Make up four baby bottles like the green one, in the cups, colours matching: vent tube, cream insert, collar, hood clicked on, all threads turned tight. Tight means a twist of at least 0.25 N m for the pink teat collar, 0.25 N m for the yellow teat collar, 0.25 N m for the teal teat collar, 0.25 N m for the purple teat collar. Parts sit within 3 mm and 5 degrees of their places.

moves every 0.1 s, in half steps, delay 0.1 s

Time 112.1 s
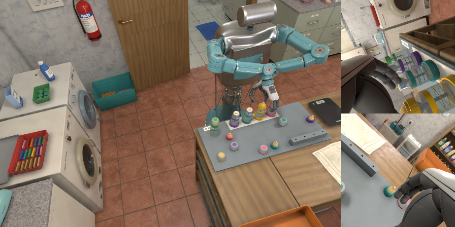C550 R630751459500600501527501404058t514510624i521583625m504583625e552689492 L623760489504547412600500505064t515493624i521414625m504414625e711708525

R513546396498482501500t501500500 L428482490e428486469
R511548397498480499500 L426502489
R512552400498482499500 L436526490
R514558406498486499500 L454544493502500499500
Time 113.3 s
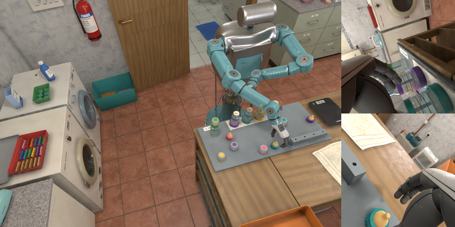C550 R635778419499600500547501412058t515510624i521583625m504583625e573715491 L604773486505547412600500505064t515493624i521414625m504414625e691720519

R500502500 L501502498
R500516500 L502508485e507516504
R500534500 L503516470e513530509
R500548500 L504522457
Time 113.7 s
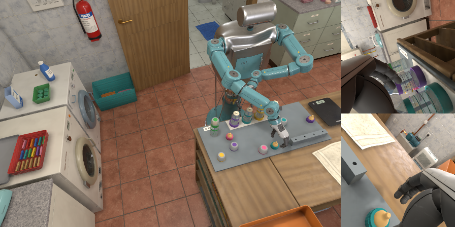C550 R635780419499600500547501412058t515510624i521583625m504583625e574718491 L604775484505548412600500505064t515493624i521414625m504414625e693723520

R500552500t500503500i500497500m500497500 L504526451t500496500i500504500m500503500
R500548500t500505500i500495500m500495500 L504524457t500494500i500506500m500505500
R500536500t500505500i500495500 L503518468i500506500m500505500
R501518502t500505500i500495500m500495500 L501508481t500495500i500505500m500505500
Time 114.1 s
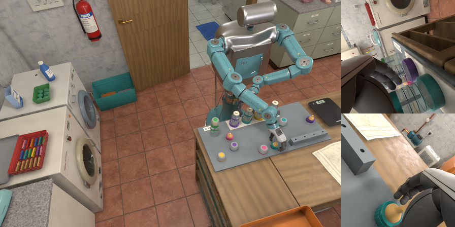C550 R635791419499600500547501412051t515513624i521580625m504580625e577724493 L605780475505548412600500505056t515489624i521418625m504417625e693726520

R500506500t500504500i500495500m500495500 Lt500496500i500505500m500505500
Rt500504500i500495500m500495500 L500500500t500496500i500505500m500505500
Rt500504500i500495500m500495500 Lt500496500i500505500m500505500
Rt500499500i500501500m500495500 Lt500499500i499500500m500501500
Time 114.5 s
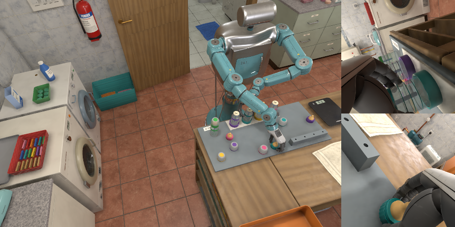C550 R635792419499600500547501412042t515517624i521574625m504574625e578724493 L605780473504547412600500505048t515486624i521423625m504423625e693726521

R501498502t500504500i500498500m500499500 Lt501492499i500505499m500502499
R499486502500498500500t501513498i500493499m500498499 Lt501484498i500510499m500504499
R496470507500494500500t501522495i499487497m500496498e471472488 Lt502479496i500514498m500507498
R486460523500486500500t501521495i499487497m500494498e440460482
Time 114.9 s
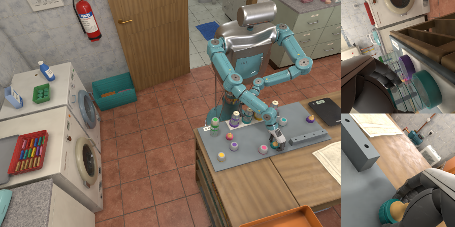C550 R635789420499600500549500413040t516519624i521574625m504574625e575722492 L605780473505547412600500505045t515483624i521424625m504423625e693727520

R478458538502476499500t501521495i499485497m500492498e418458485 Lt502479496i499515497m500509498
R473460548502468499500e414464490
R473462550502464499500e420472497
R476464545500462500500e432480502 Lt501479496
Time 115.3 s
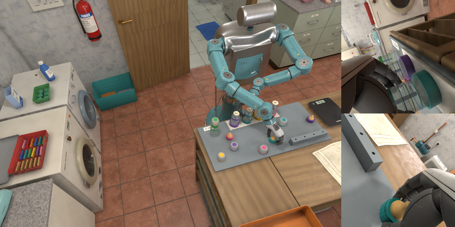C550 R630782428499600500564501423039t515519624i521574625m504573625e557714489 L605780473505548412600500505045t515483624i521424625m504423625e693727520

R478470540500460500500e445488504
R482474537502460499500
R483476534502460499500
R482478530502460499500
